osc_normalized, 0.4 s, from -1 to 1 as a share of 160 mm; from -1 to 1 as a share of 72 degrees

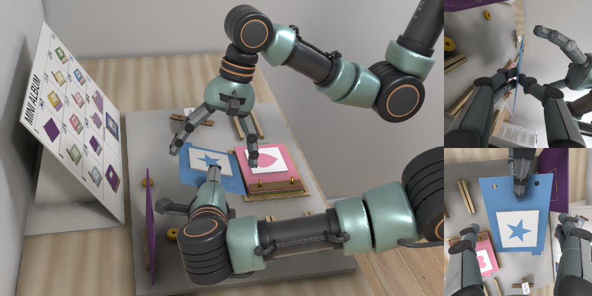R 519 -169 972, 25 17 -95, 96 -14 23, 126, tips 0 -75 145, 12 74 147, -12 74 147. L 538 -105 954, -19 -94 -30, -23 -25 94, 0, tips 0 6 145, 12 -6 146, -12 -7 146. Base. Camera 669 601 1554, -17 -79 -59, -98 19 3

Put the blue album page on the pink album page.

[0.041, 0.026, -0.150, -0.003, -0.011, 0.000, -1.00, 0.000, 0.000, 0.000, 0.000, 0.000, 0.000, 0.000, 0.000, 0.000, 0.000, 0.000, 0.000, 0.000, 0.000, 0.000, 1.00, 0.000, 0.000, 0.000, 0.000, 0.000, 0.000, 0.000, 0.000, 0.000, 0.000, 0.000, 0.000]
